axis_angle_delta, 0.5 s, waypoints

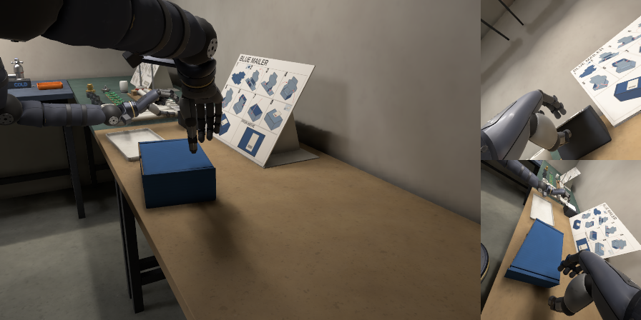R 513 -158 948, 0 0 -100, 33 94 0, 52, tips 15 13 124, 21 80 126, 4 80 125, -13 81 122, -28 82 109. L 598 482 878, 89 11 -44, -43 -5 -90, 29, tips 15 -25 124, 23 -69 125, 6 -68 125, -10 -40 66, -22 -39 60. Base. Camera 343 -860 1170, 33 88 -34, 94 -35 1

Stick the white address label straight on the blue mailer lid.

right position: 0.0 0.0 0.0; gripper: 5.2; thumb: 0.0 0.0 0.0; index: 0.0 0.0 0.0; middle: 0.0 0.0 0.0; ring: 0.0 0.0 0.0; little: 0.0 0.0 0.0
left position: 0.4 0.1 0.0; rotation: -0.29 0.93 0.22 0.2; gripper: 2.8; thumb: 0.0 -0.3 0.0; index: 0.0 0.1 0.0; middle: 0.0 0.1 0.0; ring: 0.0 0.0 0.0; little: 0.0 0.0 0.0
base: 0.0 0.0 0.0
